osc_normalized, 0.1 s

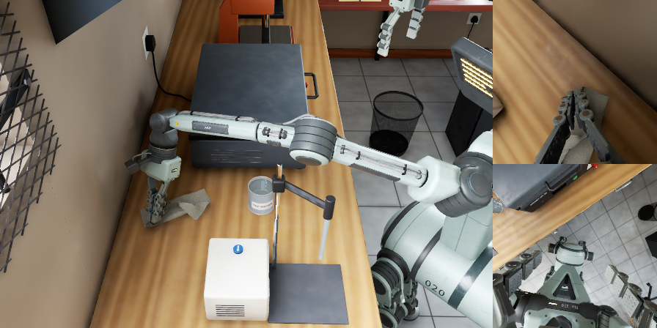R 407 11 326, 0 0 -100, 0 -100 0, 116. L 597 672 47, -12 38 -92, 98 22 -4, 2. Camera -119 1032 932, 53 -50 -68, -69 -72 -1

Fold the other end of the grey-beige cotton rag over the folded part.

[0.000, 0.000, 0.000, 0.000, 0.000, 0.000, -1.00, 0.013, -0.001, 0.008, 0.015, 0.015, -0.105, 1.00]
